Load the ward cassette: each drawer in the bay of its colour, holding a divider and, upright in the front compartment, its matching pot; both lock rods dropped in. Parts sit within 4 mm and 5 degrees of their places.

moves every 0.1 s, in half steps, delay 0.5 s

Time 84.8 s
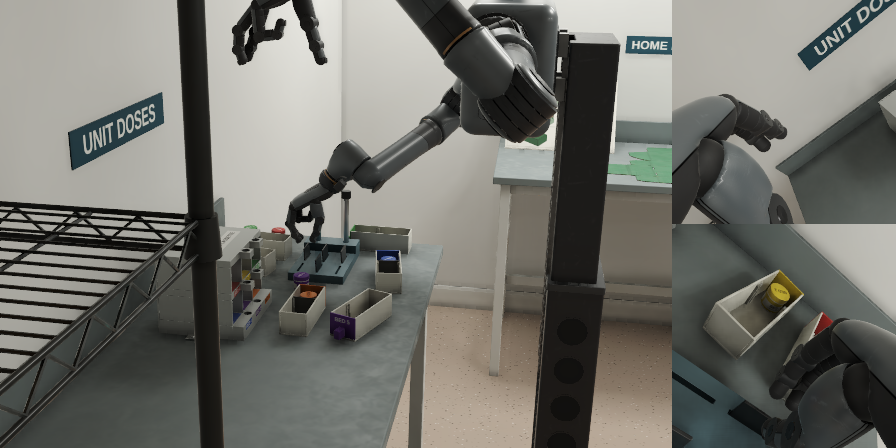C518 R481670755501600500402501520016t517531623i525564624m506564624r487540567e578600798 L479540591499600500598501480096t517513622i529394623m506393625r487460567e565555568

hold
hold
R497506497499500503500
R496514495
R499522496
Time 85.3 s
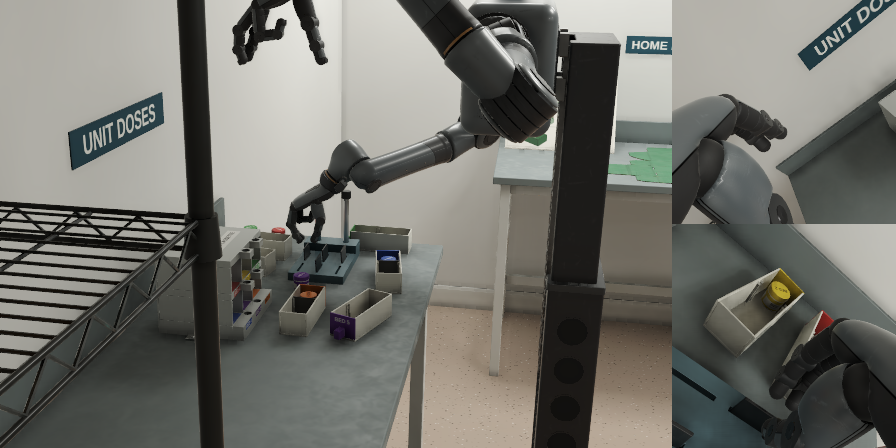C518 R481671755501600501402501520016t517531623i525564624m506564624r487540567e586609787 L479540591499600500598501480096t517513622i529394623m506393625r487460567e565555568

R499524498
R500518500
hold
hold
hold
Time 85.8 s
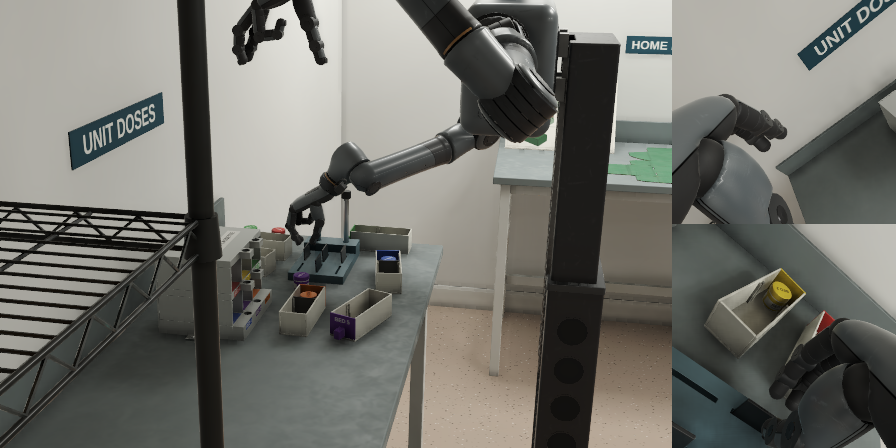C518 R481672754500600500402500520016t517531623i525564624m506564624r487540567e586610786 L479540591499600500598501480096t517513622i529394623m506393625r487460567e565555568

Rt500504500i500496500m500495500
hold
Ri500496500m500495500
Rt500503500i500496500m500495500
Rt500503500i500496500m500495500
Rt500503500i500495500m500495500
